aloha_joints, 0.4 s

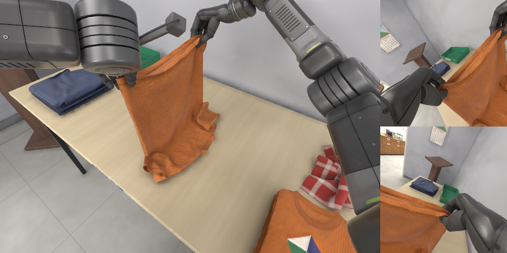R joints 93 32 -59 50 101 -68 -18, 678 -198 318, 5 37 -93, 79 55 26, 0, tips 15 48 122, 22 58 126, 3 56 124, -12 52 121, -27 54 109. L joints 126 19 -103 108 67 -85 112, 505 16 316, 28 -8 -96, -92 -31 -25, 0, tips 16 -47 121, 20 -60 126, 4 -55 124, -12 -53 121, -28 -54 109. Torso joints 275. Base. Head -14 43. Camera 102 -22 566, 67 -18 -72, -25 -97 1
[2.201, 0.325, -1.804, 1.893, 1.167, -1.489, 1.949, 0.00, 0.016, -0.047, 0.121, 0.020, -0.060, 0.126, 0.004, -0.055, 0.124, -0.012, -0.053, 0.121, -0.028, -0.054, 0.109, 1.616, 0.562, -1.031, 0.867, 1.760, -1.188, -0.321, 0.00, 0.015, 0.048, 0.122, 0.022, 0.058, 0.126, 0.003, 0.056, 0.124, -0.012, 0.052, 0.121, -0.027, 0.054, 0.109, 0.275, 0.000, 0.000, 0.000, -0.250, 0.749]

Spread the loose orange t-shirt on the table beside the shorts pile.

[2.208, 0.294, -1.781, 1.915, 1.183, -1.516, 1.981, 0.00, 0.019, -0.067, 0.111, 0.020, -0.042, 0.118, 0.004, -0.049, 0.121, -0.012, -0.053, 0.121, -0.028, -0.054, 0.109, 1.587, 0.648, -1.016, 0.988, 1.760, -1.190, -0.272, 0.00, 0.019, 0.068, 0.110, 0.020, 0.040, 0.118, 0.004, 0.049, 0.121, -0.013, 0.052, 0.121, -0.027, 0.054, 0.109, 0.275, 0.013, 0.008, 0.012, -0.250, 0.748]
